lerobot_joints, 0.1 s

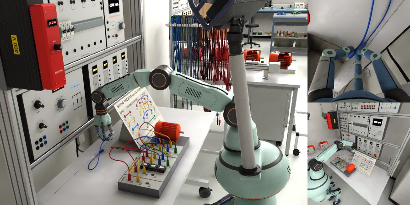R joints -3 53 52 -3 63 4, 652 21 104, 4 -4 -100, 100 0 4, 6, tips 0 -22 146, 5 -1 147, -5 1 148. Torso joints 219. Base. Camera -141 1335 881, 33 -87 -36, -94 -34 -3
{"j1.pos": -2.7, "j2.pos": 52.9, "j3.pos": 52.4, "j4.pos": -3.3, "j5.pos": 62.8, "j6.pos": 4.3, "grip.pos": 4, "thumb_x.pos": 0.0, "thumb_y.pos": -22.1, "thumb_z.pos": 145.5, "index_x.pos": 4.6, "index_y.pos": -0.7, "index_z.pos": 146.7, "middle_x.pos": -5.5, "middle_y.pos": 1.0, "middle_z.pos": 147.6, "t1.pos": 218.9, "forward.pos": 0.0, "left.pos": 0.0, "turn_left.pos": 0.0}

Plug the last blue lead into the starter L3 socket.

{"j1.pos": -2.5, "j2.pos": 47.1, "j3.pos": 53.6, "j4.pos": -2.6, "j5.pos": 66.6, "j6.pos": 5.1, "grip.pos": 13, "thumb_x.pos": 0.0, "thumb_y.pos": -6.5, "thumb_z.pos": 137.7, "index_x.pos": -20.0, "index_y.pos": -11.4, "index_z.pos": 127.9, "middle_x.pos": 20.4, "middle_y.pos": -11.9, "middle_z.pos": 127.7, "t1.pos": 219.0, "forward.pos": 0.0, "left.pos": -0.1, "turn_left.pos": 0.0}
